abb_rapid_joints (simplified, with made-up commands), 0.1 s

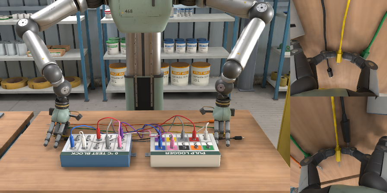R joints 49 57 -89 97 -57 -33 131, 416 -359 2, 8 -13 -99, 98 -15 10, 12, tips 0 -17 129, 23 101 131, 0 13 131, -23 100 132. L joints 69 59 -120 100 -38 -19 118, 404 354 0, 9 -2 -100, -99 11 -9, 13, tips 0 17 127, 23 -100 132, 0 -13 130, -23 -102 129. Torso joints 881. Base. Camera 1563 67 671, -92 -3 -38, -3 100 -2
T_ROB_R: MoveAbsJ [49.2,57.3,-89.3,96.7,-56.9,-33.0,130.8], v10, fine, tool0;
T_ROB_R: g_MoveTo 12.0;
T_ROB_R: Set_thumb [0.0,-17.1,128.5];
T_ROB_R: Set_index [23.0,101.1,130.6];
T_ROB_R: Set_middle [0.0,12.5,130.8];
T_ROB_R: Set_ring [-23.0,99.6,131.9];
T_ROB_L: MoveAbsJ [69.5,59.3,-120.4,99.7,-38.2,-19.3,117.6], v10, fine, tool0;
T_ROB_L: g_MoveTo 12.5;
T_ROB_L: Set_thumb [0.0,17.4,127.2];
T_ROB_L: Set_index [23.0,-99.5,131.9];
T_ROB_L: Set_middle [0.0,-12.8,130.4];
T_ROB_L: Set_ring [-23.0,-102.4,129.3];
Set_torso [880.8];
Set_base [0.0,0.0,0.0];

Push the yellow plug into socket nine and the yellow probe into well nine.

T_ROB_R: MoveAbsJ [49.1,57.3,-89.4,96.7,-56.7,-33.1,130.8], v20, fine, tool0;
T_ROB_R: g_MoveTo 0.0;
T_ROB_R: Set_thumb [0.0,-7.4,123.4];
T_ROB_R: Set_index [23.0,97.8,133.3];
T_ROB_R: Set_middle [0.0,-3.6,120.3];
T_ROB_R: Set_ring [-23.0,98.0,133.5];
T_ROB_L: MoveAbsJ [69.3,59.3,-120.5,99.6,-37.8,-19.4,117.5], v20, fine, tool0;
T_ROB_L: g_MoveTo 0.0;
T_ROB_L: Set_thumb [0.0,-0.3,116.1];
T_ROB_L: Set_index [23.0,-95.9,134.5];
T_ROB_L: Set_middle [0.0,16.1,106.7];
T_ROB_L: Set_ring [-23.0,-96.3,134.5];
